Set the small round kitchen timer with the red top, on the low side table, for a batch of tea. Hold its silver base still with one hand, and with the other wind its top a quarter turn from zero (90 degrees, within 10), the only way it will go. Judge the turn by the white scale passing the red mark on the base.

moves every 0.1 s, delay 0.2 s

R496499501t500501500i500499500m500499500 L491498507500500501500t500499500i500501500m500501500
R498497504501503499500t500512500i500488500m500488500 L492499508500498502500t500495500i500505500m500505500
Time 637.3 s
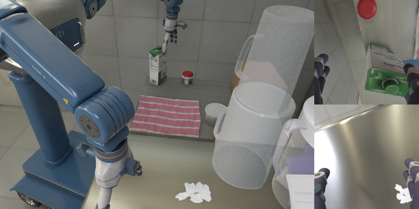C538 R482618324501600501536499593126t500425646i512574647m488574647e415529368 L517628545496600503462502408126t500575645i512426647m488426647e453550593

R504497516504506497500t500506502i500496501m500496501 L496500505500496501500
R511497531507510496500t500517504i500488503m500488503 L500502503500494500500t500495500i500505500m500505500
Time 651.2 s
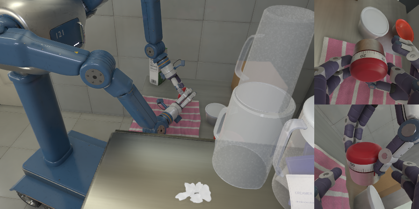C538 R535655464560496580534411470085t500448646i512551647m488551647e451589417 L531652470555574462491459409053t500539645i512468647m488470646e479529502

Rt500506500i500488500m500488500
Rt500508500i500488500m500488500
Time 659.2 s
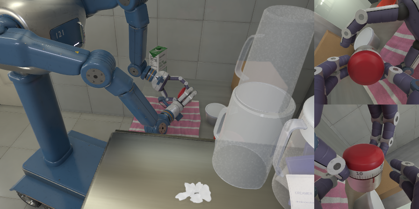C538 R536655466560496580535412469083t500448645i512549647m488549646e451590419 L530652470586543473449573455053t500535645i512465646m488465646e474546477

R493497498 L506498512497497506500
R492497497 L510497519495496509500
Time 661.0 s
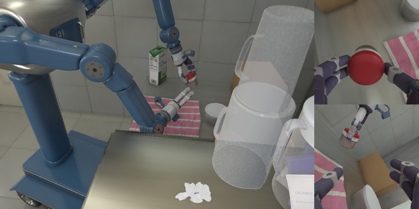C538 R532651461560496580535412469082t500450645i512549647m488549646e452583417 L542653508546588486454510412053t500535645i512465646m488465646e481530543

L495503517500491509500
L495504519500489510500
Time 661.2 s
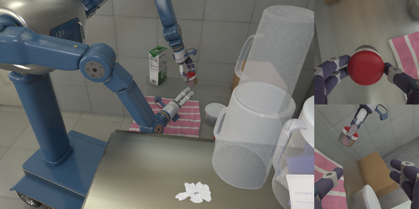C538 R532651461560496580535412469082t500450645i512549647m488549646e452583417 L543653512539591488461505408053t500535645i512465646m488465646e481530546

L495504522500487511500
L495504524500486512500
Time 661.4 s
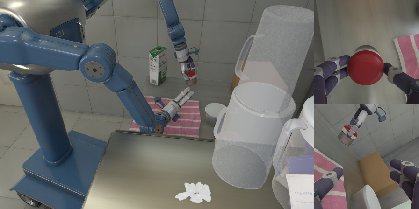C538 R532651461560496580535412469082t500450645i512549647m488549646e452583417 L543654515535593490465503406053t500535645i512465646m488465646e481531547

L496505526501485513500
L497507525502485513500
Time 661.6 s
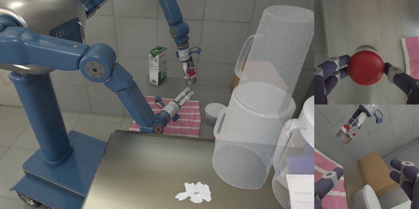C538 R532651461560496580535412469082t500450645i512549647m488549646e452583417 L544655520527596493476499403053t500535645i512465646m488465646e481533548

L497508524502484513500
L497509521502486511500
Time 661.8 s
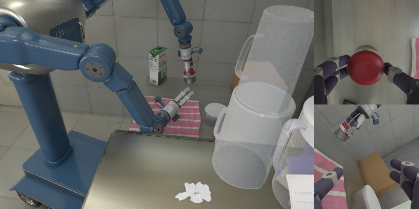C538 R532651461560496580535412469082t500450645i512549647m488549646e452583417 L544657525518598495486498401053t500535645i512465646m488465646e482535549

L497510519503488509500
L497509515503492506500
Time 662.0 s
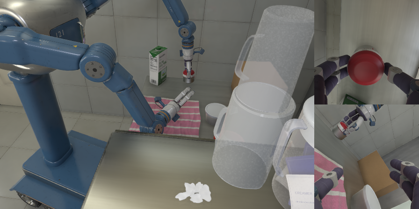C538 R532651461560496580535412469082t500450645i512549647m488549646e452583417 L544659529509600498497498400053t500535645i512465646m488465646e484537548

L497509512502495503500
L496507509501498501500
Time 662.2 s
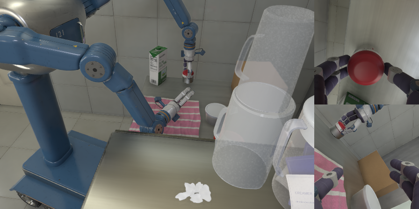C538 R532651461560496580535412469082t500450645i512549647m488549646e452583417 L544662532503600500505500400053t500535645i512465646m488465646e486540547

L496504507
L497500504
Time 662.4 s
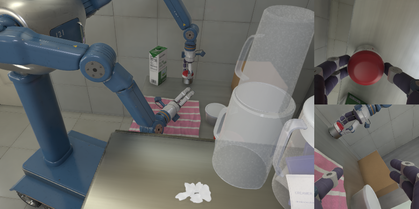C538 R533651461560496580535412469082t500450645i512549647m488549646e452583417 L544664533502600500507500400053t500535645i512465646m488465646e487543547

hold
L496498503
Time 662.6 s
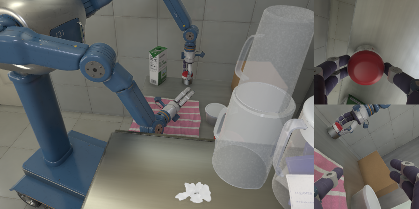C538 R533651461560496580535412469082t500450645i512549647m488549646e452583417 L544665534501600500507500400053t500535645i512465646m488465646e487544547

hold
hold
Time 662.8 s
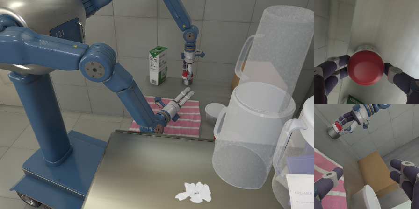C538 R532651461560496580535412469082t500450645i512549647m488549646e452583417 L544666534501600500507500400053t500535645i512465646m488465646e487544547

hold
hold
L497497503
